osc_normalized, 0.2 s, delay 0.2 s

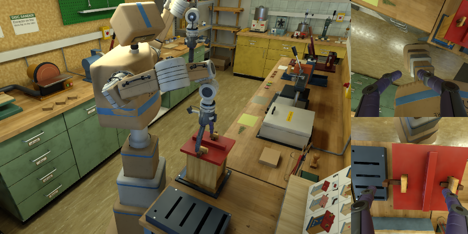R 367 -235 220, 0 1 -100, 38 92 1, 126, tips 0 -74 146, 0 74 147. L 270 130 425, 0 0 -100, 0 -100 0, 30, tips 0 23 146, 0 -23 146. Base. Camera 353 -1064 813, -12 85 -51, 99 14 1

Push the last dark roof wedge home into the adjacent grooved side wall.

[0.001, -0.010, -0.092, 0.000, 0.000, 0.000, -1.00, 0.000, 0.000, 0.000, 0.000, 0.000, 0.000, 0.000, 0.000, 0.000, 0.000, 0.000, 0.000, 0.52, 0.000, 0.000, 0.000, 0.000, 0.000, 0.000, 0.000, 0.000, 0.000]
